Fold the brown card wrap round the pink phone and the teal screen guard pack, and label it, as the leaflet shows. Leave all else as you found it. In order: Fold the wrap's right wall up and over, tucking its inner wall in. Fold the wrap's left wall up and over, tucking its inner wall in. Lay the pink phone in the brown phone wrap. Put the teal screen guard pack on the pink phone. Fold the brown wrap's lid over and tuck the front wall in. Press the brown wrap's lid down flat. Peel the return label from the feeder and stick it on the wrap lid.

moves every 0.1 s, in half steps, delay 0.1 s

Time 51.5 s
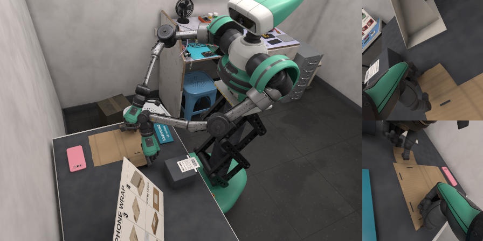C544 R456747479500600499454499411000t521544580i518545623m506543575r490541566l478538559e490654569 L474746434495599512463487592031t516483607i515418609m506456574r490460566l479461560e551687439

L489496526i501510498e493490508
Ri498511503 L488500528i501512498e490490509
Ri498509503 L488504528i501510499e492490510
Ri498510503 Li500505500
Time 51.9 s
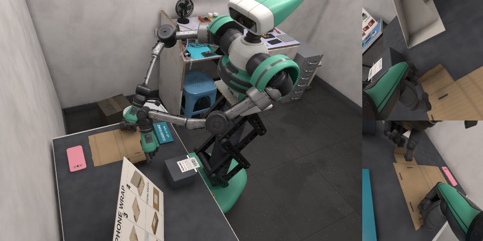C544 R456747479499600499454499411000t521544580i518545624m506543575r490541566l478538559e490654569 L472744438494599512463487592027t516483607i517427606m506456574r490460566l479461560e549685441

Ri498510503
Ri498511503 Li499499501
L498502499i499497502
Ri498512503 Li498496502
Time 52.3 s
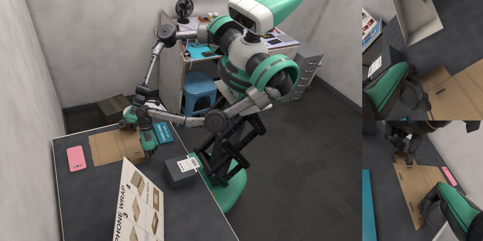C544 R456747479500600499454499411000t521544580i518546624m506543575r490541566l478538559e490654569 L472745439495599512463487592025t516483607i517430606m506456574r490460566l479461560e549685441

Li498495502
Ri498512503 L499504496i498494502
L507502481i498494502
Ri498513503 L512500466i498494502
